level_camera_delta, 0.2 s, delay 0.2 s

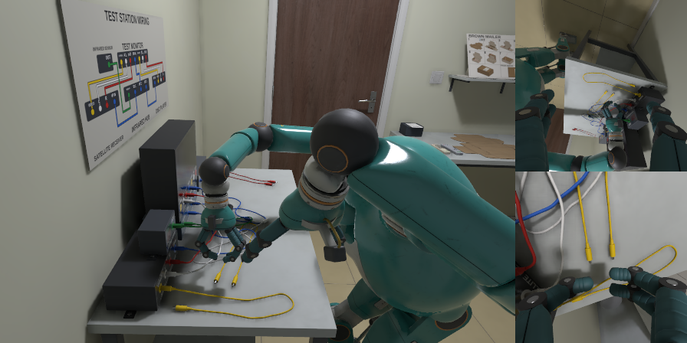R -74 538 686, 9 97 -21, 96 -14 -25, 19, tips 0 -18 129, 12 18 130, -12 18 130. L 70 315 433, -12 90 41, -97 -1 -26, 126, tips 0 75 145, 12 -74 147, -12 -74 147. Base. Camera 613, 1 38 92, 100 -4 0

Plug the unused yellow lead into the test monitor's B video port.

R491508500499498500500t500499500i500501500m500500500 L500500500500500500500 B500500500
